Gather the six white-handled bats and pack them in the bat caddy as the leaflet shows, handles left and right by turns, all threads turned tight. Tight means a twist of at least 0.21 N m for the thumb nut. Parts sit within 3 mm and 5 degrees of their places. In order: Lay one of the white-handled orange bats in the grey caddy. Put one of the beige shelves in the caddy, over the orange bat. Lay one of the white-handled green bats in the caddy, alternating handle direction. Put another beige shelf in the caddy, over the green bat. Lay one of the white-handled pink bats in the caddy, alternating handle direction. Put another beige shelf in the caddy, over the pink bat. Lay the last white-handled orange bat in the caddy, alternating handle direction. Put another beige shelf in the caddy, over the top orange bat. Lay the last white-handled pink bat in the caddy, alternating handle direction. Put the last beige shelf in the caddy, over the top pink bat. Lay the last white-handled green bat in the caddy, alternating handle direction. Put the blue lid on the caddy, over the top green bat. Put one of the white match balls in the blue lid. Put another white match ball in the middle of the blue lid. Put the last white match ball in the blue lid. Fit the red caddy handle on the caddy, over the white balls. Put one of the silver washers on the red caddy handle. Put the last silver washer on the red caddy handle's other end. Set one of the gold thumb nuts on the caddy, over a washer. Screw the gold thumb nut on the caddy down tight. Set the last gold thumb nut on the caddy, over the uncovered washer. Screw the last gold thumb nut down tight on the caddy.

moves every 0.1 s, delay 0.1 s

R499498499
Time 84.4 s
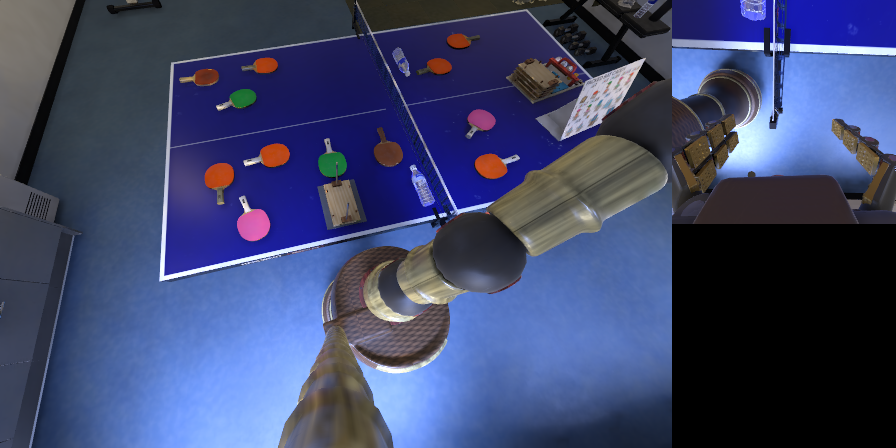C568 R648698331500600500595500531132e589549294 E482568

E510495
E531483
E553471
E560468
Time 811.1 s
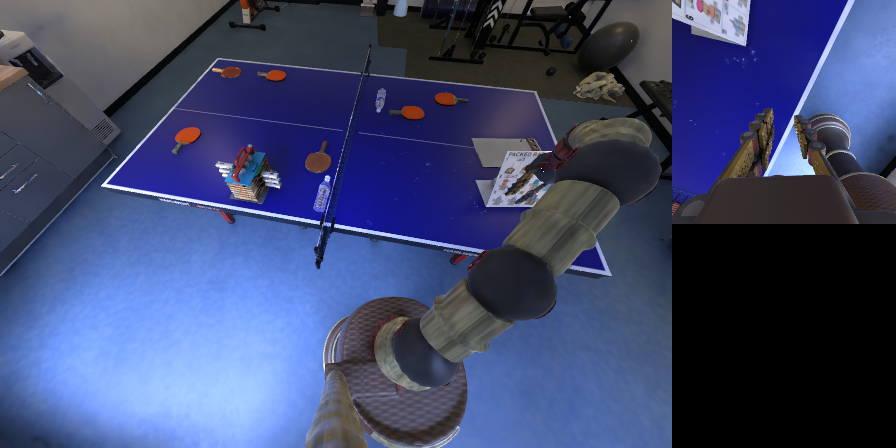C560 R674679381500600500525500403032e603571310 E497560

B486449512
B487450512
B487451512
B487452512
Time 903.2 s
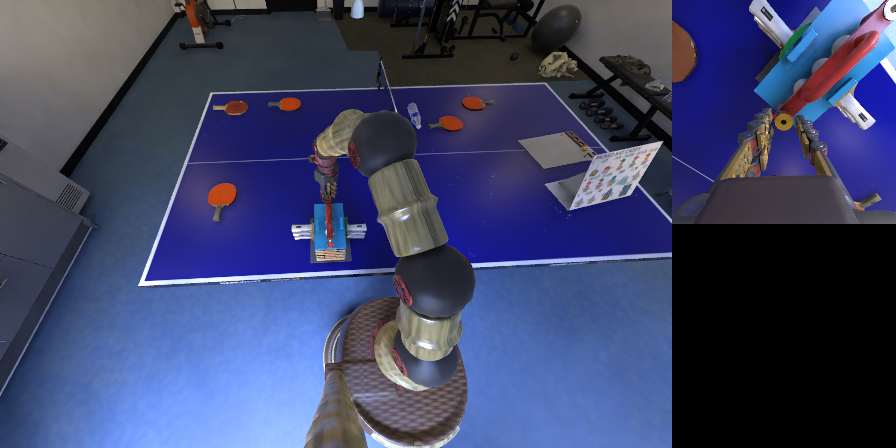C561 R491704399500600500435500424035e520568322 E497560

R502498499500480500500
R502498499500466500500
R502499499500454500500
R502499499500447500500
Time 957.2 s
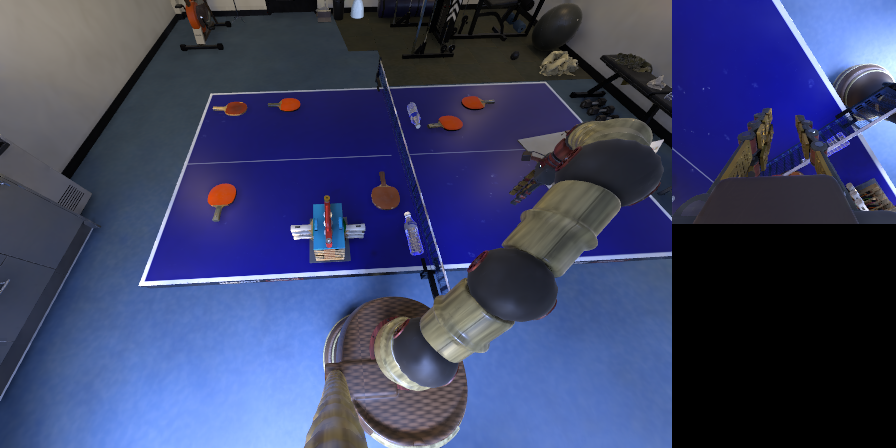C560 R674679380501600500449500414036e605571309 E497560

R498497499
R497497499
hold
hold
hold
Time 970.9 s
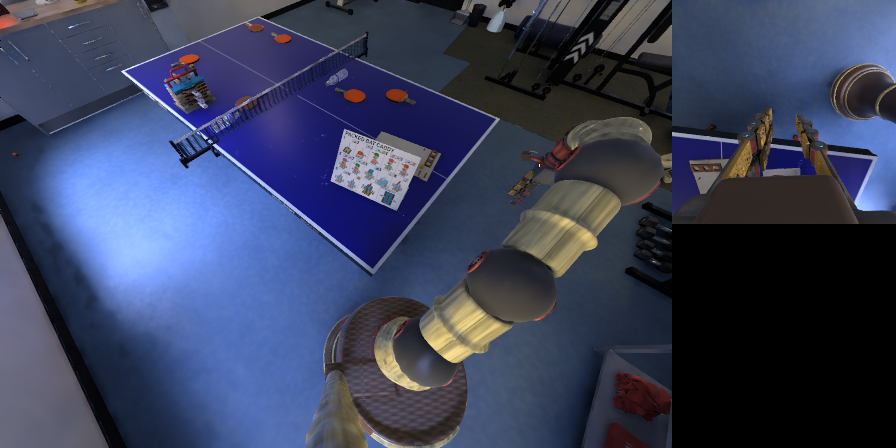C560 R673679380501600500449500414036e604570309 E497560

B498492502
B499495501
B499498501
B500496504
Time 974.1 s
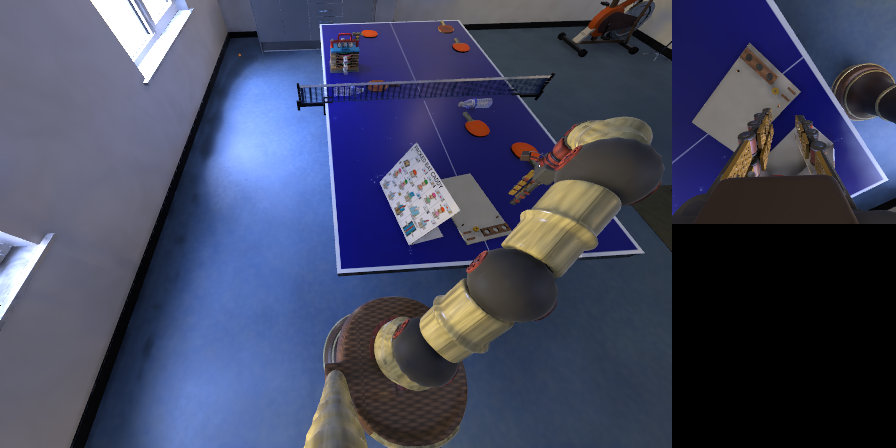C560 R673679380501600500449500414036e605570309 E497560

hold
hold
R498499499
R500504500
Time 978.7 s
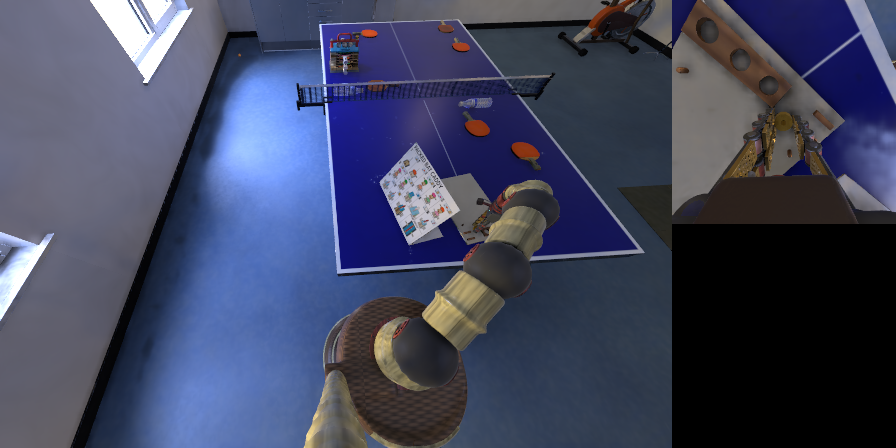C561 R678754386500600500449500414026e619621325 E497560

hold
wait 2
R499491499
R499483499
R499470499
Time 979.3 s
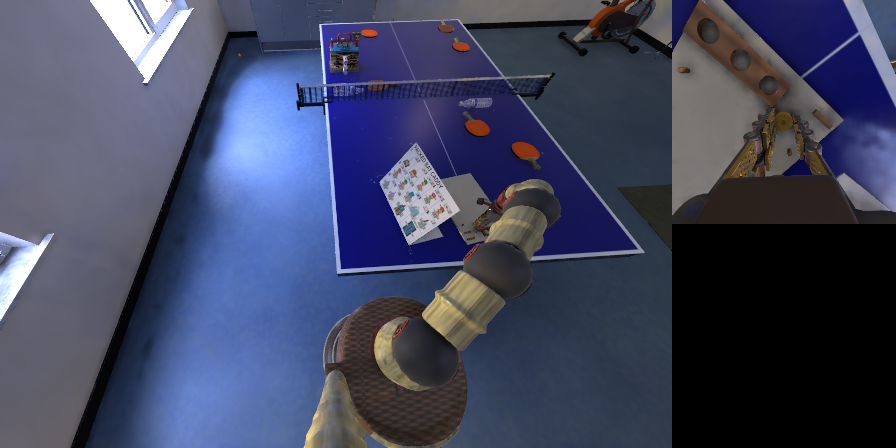C561 R678752386500600500449500414026e619620324 E497560

R498460498
R499450499
R499445498
R499443499
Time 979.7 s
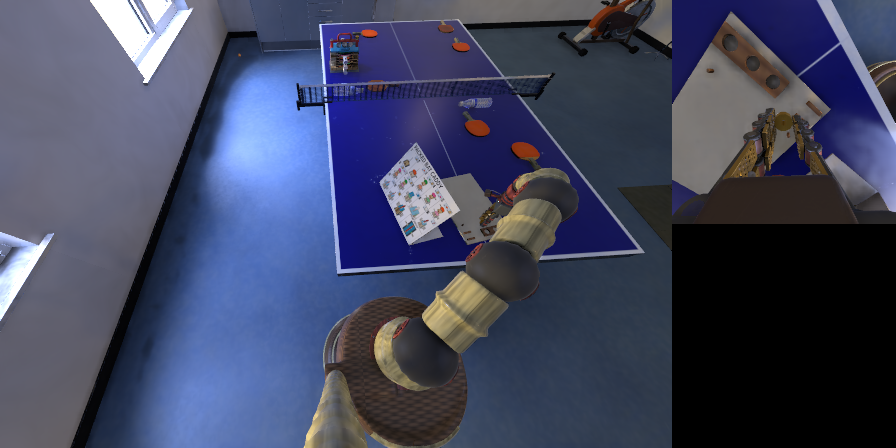C561 R678735386500600501449501414026e617608323 E497560

R499444499
R499444499
R499443499
R498443499
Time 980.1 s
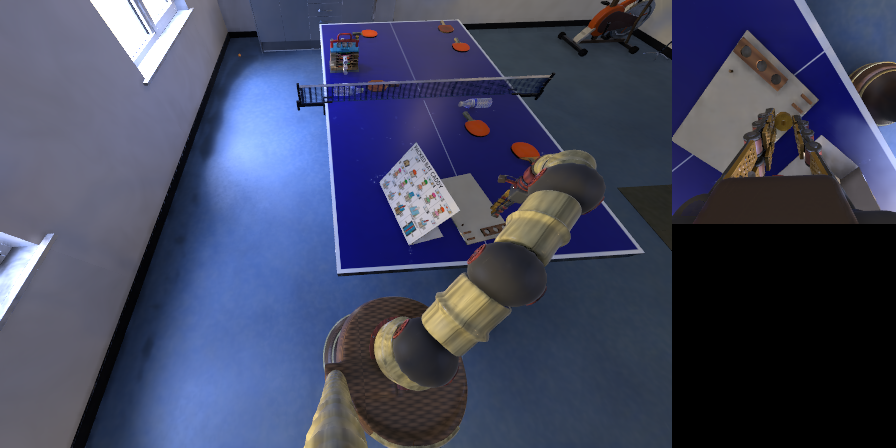C561 R678712386500600501449501414026e614593319 E497560

R496444498500499500500
R489449497500497500500
R479455495500493501500
R466468493499489501500
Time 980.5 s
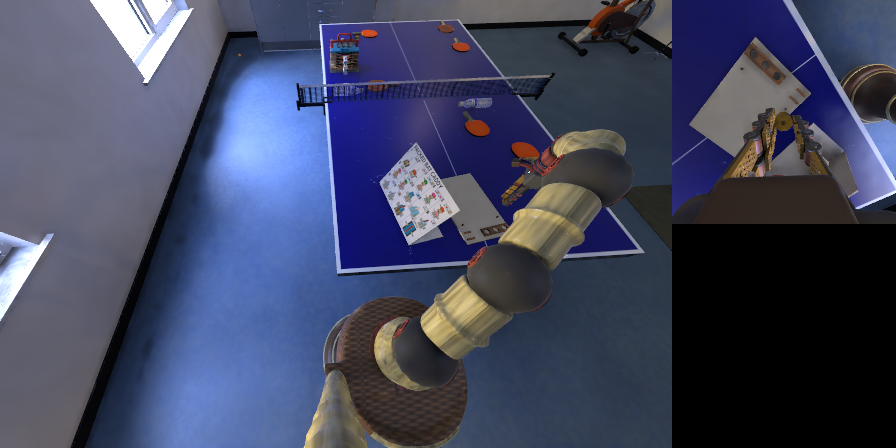C561 R675690386500600501451501413026e608580314 E497560

R457479491499486500500
R450490489499484500500
R447494489500483501500
R446497488500482501500
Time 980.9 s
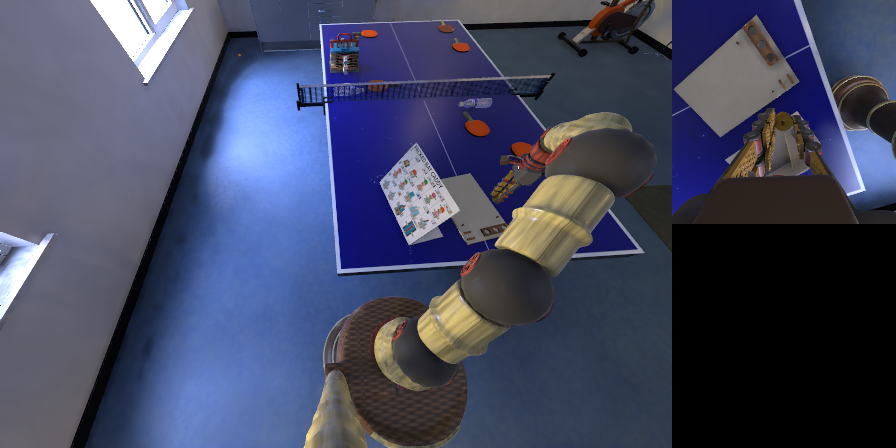C560 R657682382501600501472501404026e597566309 E497560

R447497488500482501500
R446497488499482501500
R446496489499483501500
R446496489500483501500
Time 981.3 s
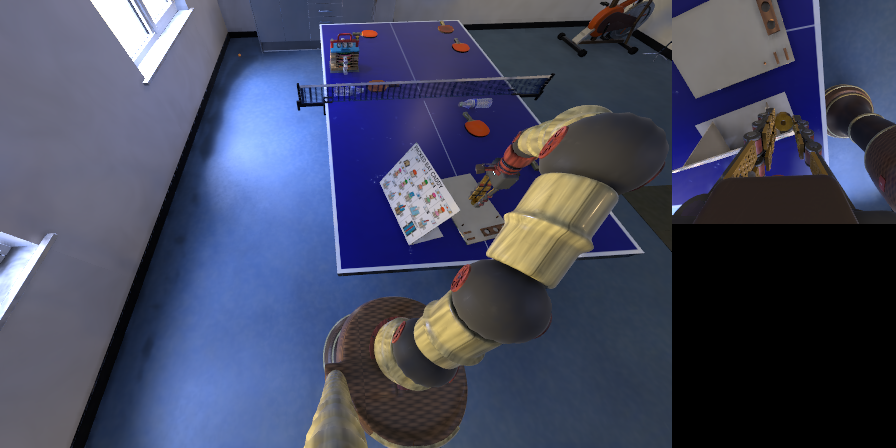C560 R634682378500600500498500400026e585557304 E497560

R447497489500482501500
R447497488500482501500
R446497488499483501500
R446496489500483501500
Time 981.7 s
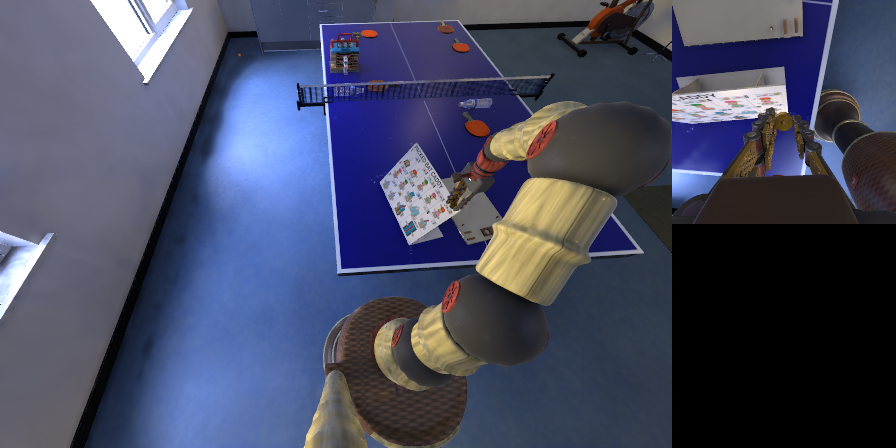C560 R612681373500600501525501403026e573550298 E497560

R446497489500482501500
R446497489500482501500
R446497489500482501500
R447497489500482501500
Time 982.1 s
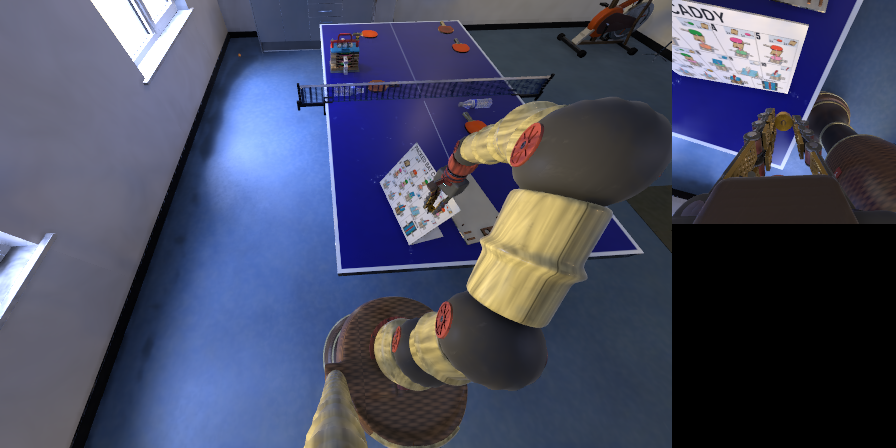C560 R589680369500600501549500413026e563545292 E497560

R447497489500483501500
R447496490500483501500
R447496489499482501500
R447497489499482501500
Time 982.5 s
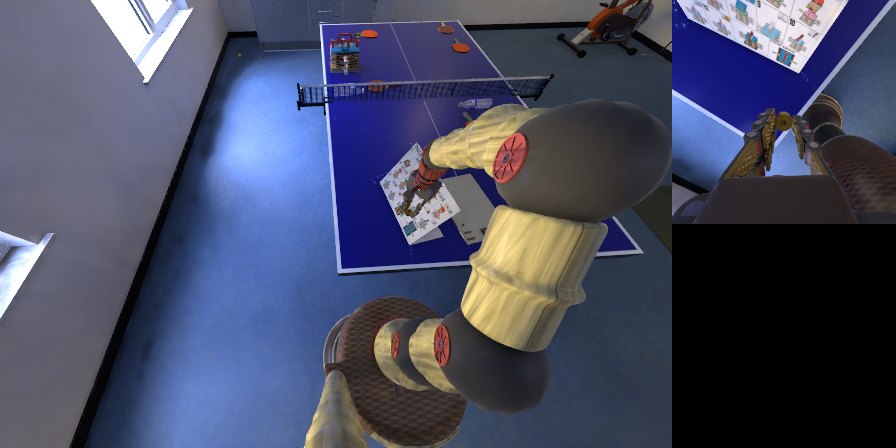C560 R566680364501600501570500429026e554542286 E497560

R447498489500483501500
R447497490500482501500
R447497489500482501500
R447497490500483502500
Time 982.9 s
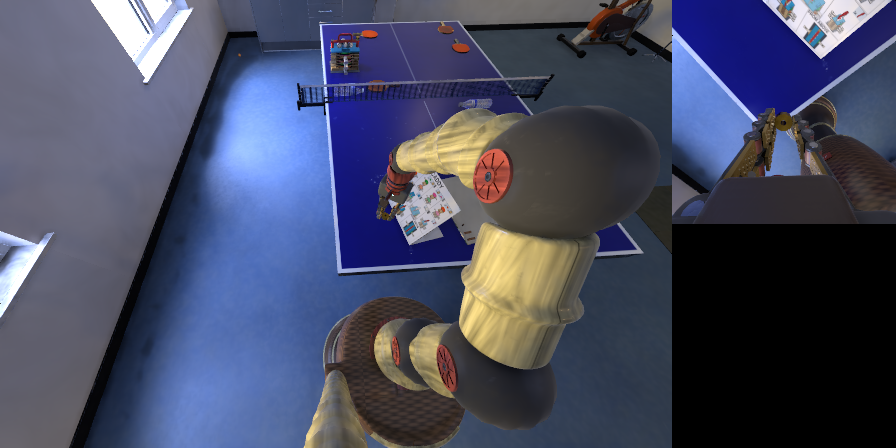C560 R543679360501600500587499450026e547540282 E497560

R448497490500482502500
R448497489499482501500
R448497489499482501500
R448497490500483502500
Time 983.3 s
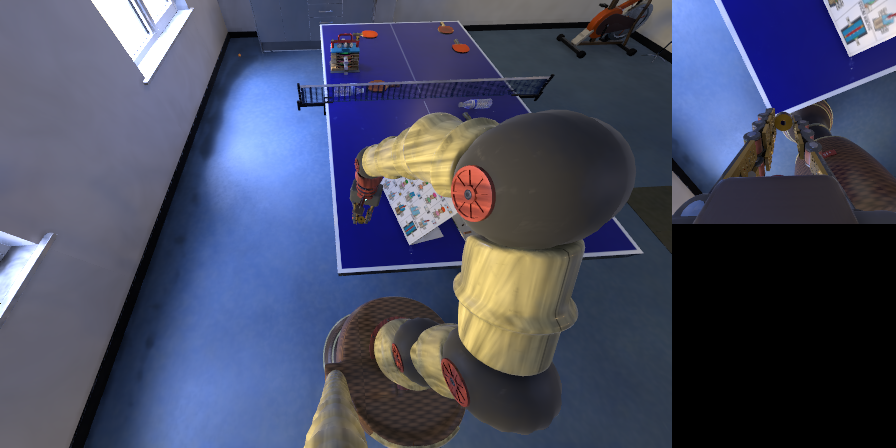C560 R520679355501600500597499475026e540539279 E497560

R450497490500484502500
R457497491500486501500
R465497493500488501500
R476497496499491502500
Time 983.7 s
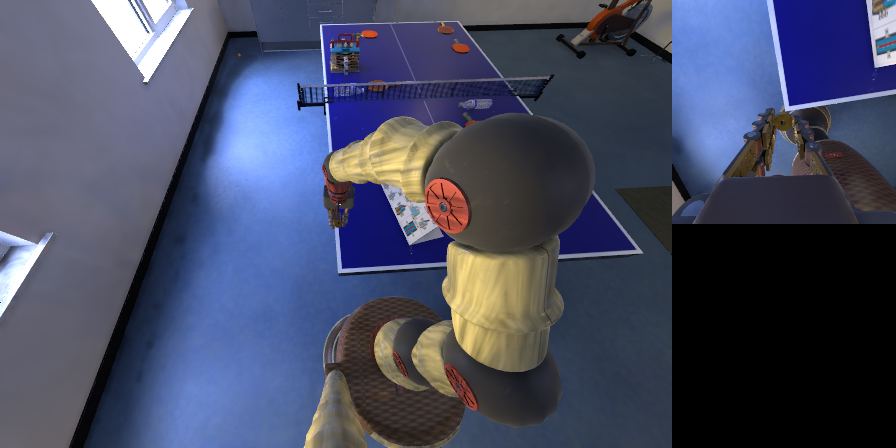C560 R500678351501600500600499498026e534540279 E497560

R486497497499495502500
R494497499500498501500
hold
hold
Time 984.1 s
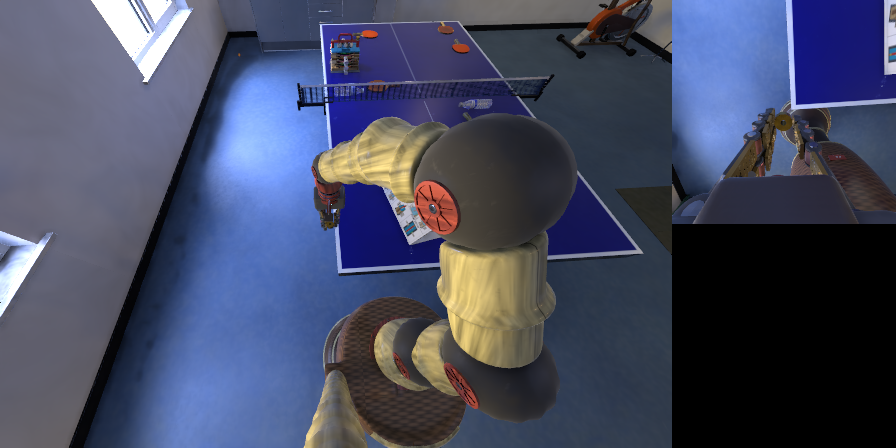C560 R495678350500600500600500505026e532540279 E497560

hold
R501499499
hold
B500503497
B499509491
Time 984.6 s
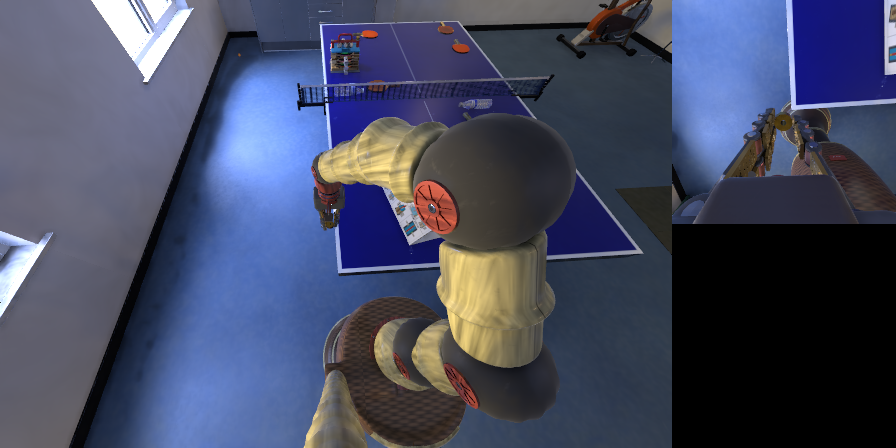C560 R495678350500600500600500505026e532540280 E497560

B498515485
B498521479
B498528473
B497534467
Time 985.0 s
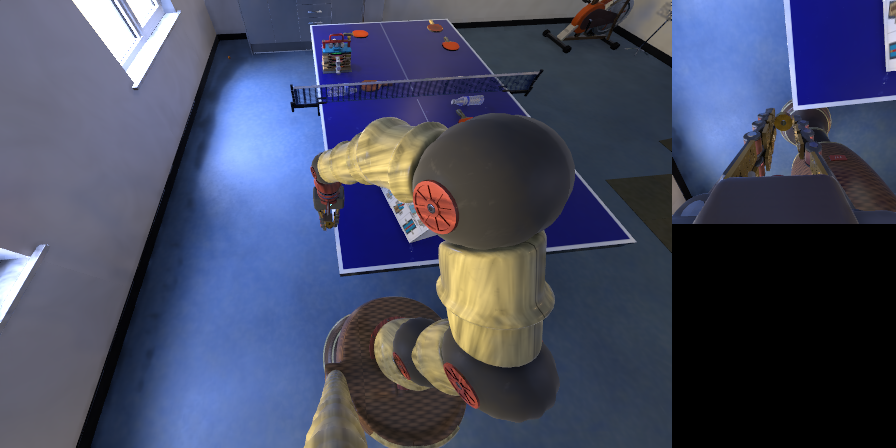C560 R494678350500600500600500505026e532540280 E497560

B496538462
B496543457
B496547453
B496551450
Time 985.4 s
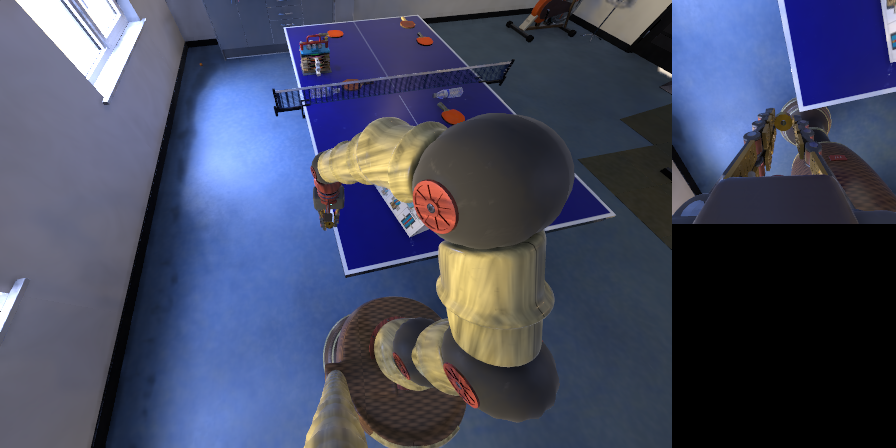C560 R494678351500600500600500505026e533540280 E497560

B497554447
B497556445
B496557444
B496557444
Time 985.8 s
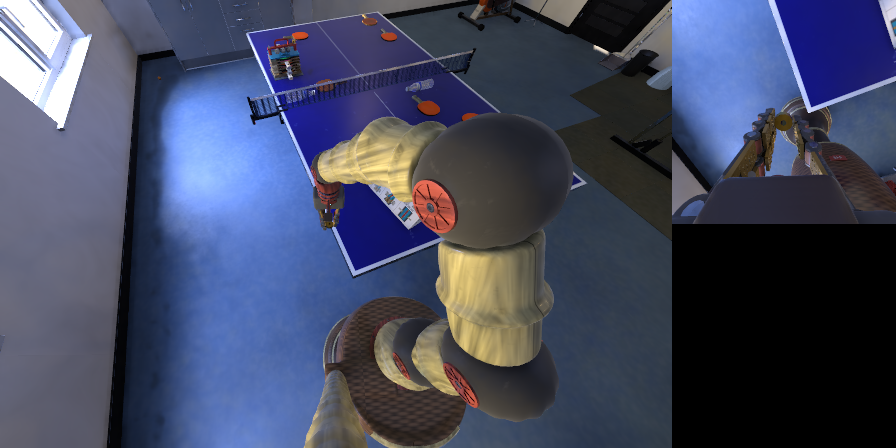C560 R494678351500600500600500505026e534540280 E497560

B496557444
B496557444
B496555445
B496553448
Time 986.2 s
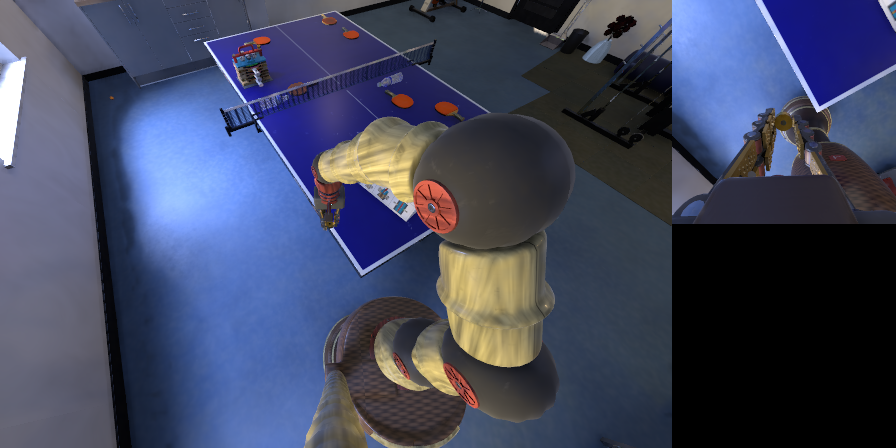C560 R495678351500600500600500505026e534540280 E497560

B496550451
B497546455
B497541459
B497536464
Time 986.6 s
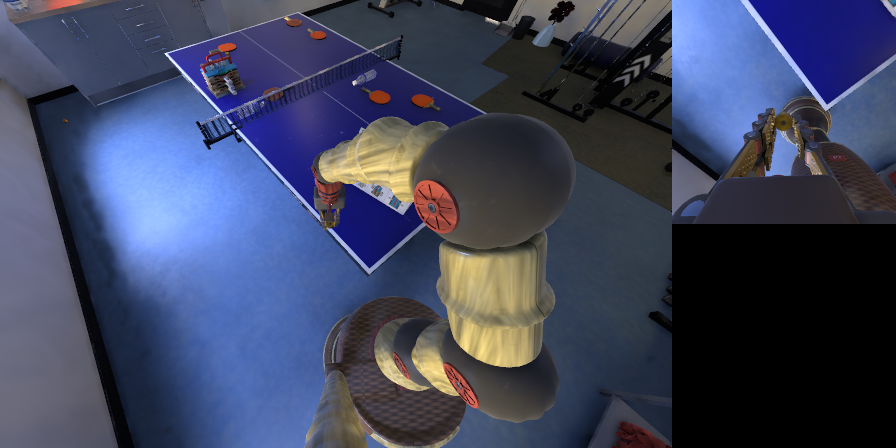C560 R495678351500600500600500505026e534540280 E497560

B497531469
B497526475
B498520481
B499513487
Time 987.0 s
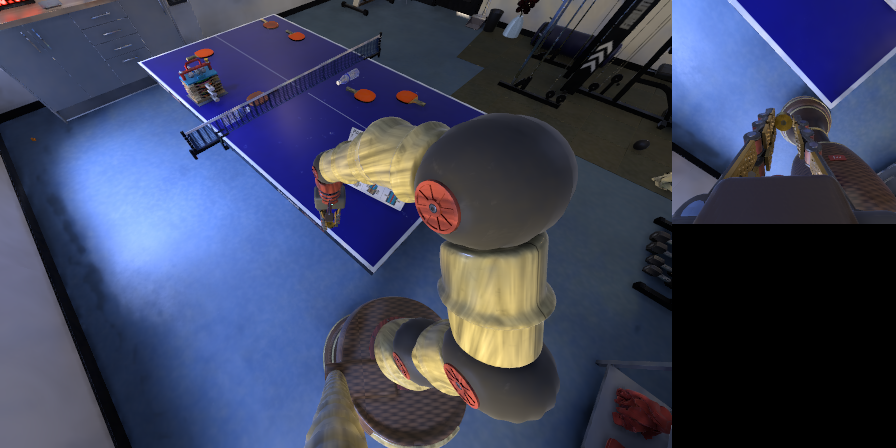C560 R495678351500600500600500504026e534540280 E497560

B499507493
B500503498
B502504499
B503509498
